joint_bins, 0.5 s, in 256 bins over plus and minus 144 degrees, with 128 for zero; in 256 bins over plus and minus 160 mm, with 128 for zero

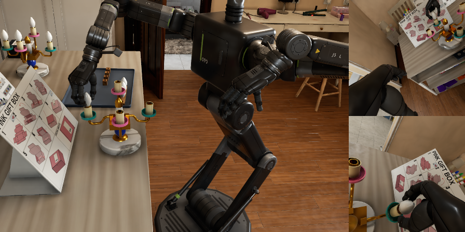R joints 108 40 -111 99 82 -48 38, 528 -118 1062, -3 1 -100, 89 46 -2, 33, tips 15 23 124, 24 71 126, 6 71 125, -10 40 63, -22 39 56. L joints 69 121 -39 140 116 -64 9, 236 341 1183, 1 0 -100, -94 33 -1, 96, tips 15 12 123, 21 -106 124, 4 -106 125, -13 -107 122, -28 -104 102. Torso joints 359. Base. Camera 857 911 1652, -48 -70 -52, -84 54 5

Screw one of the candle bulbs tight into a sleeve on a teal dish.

114 128 147 114 150 116 73 88 128 128 128 128 128 128 128 128 128 128 128 130 129 128 130 128 128 128 128 128 128 128 255 128 128 128 128 128 128 128 128 128 128 128 128 128 128 128 128 128 128 128
